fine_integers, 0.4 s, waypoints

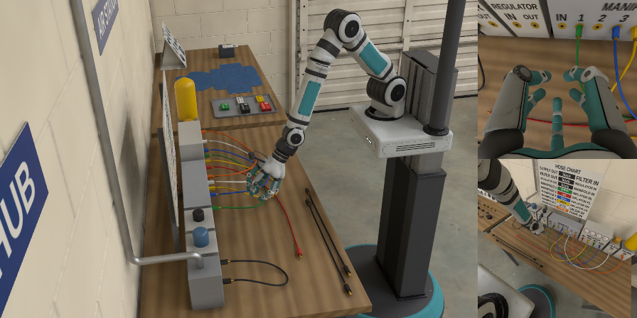R 599 182 132, 57 13 -81, -60 -61 -52, 44, tips 0 -30 146, 28 -9 146, 18 25 147, -18 24 146, -28 -10 146. Base. Camera 804 1659 1118, -9 -87 -49, -99 13 -5
59888,18185,13240,-24323,11257,-6799,4431,0,-3011,14623,2839,-941,14639,1794,2451,14659,-1754,2432,14649,-2848,-954,14633,0,0,0

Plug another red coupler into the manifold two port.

55138,27319,12489,-27326,6995,-3814,4466,0,-3018,14622,2877,-928,14645,1795,2474,14670,-1801,2519,14655,-2888,-929,14639,33,2,4
